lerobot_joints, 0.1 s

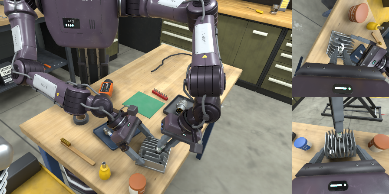R joints 40 -5 -52 69 -42 -35 -144, 524 248 33, 28 68 -67, 93 -38 0, 99. L joints 98 43 -118 63 -74 40 -78, 546 303 75, -16 -39 -91, -10 -91 41, 17. Torso joints 770. Base. Camera 968 176 588, -79 10 -60, 8 99 7
{"right_j1.pos": 39.9, "right_j2.pos": -5.1, "right_j3.pos": -52.1, "right_j4.pos": 68.6, "right_j5.pos": -42.2, "right_j6.pos": -34.7, "right_j7.pos": -144.0, "right_grip.pos": 90, "left_j1.pos": 98.5, "left_j2.pos": 43.2, "left_j3.pos": -118.0, "left_j4.pos": 62.6, "left_j5.pos": -74.0, "left_j6.pos": 40.4, "left_j7.pos": -78.4, "left_grip.pos": 15, "t1.pos": 770.1, "forward.pos": 0.0, "left.pos": 0.0, "turn_left.pos": 0.0}

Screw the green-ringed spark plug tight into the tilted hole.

{"right_j1.pos": 40.0, "right_j2.pos": -5.1, "right_j3.pos": -51.9, "right_j4.pos": 68.6, "right_j5.pos": -42.5, "right_j6.pos": -34.8, "right_j7.pos": -143.8, "right_grip.pos": 81, "left_j1.pos": 98.8, "left_j2.pos": 42.9, "left_j3.pos": -118.6, "left_j4.pos": 62.4, "left_j5.pos": -73.9, "left_j6.pos": 41.1, "left_j7.pos": -51.8, "left_grip.pos": 15, "t1.pos": 768.5, "forward.pos": 0.0, "left.pos": -0.1, "turn_left.pos": 0.0}
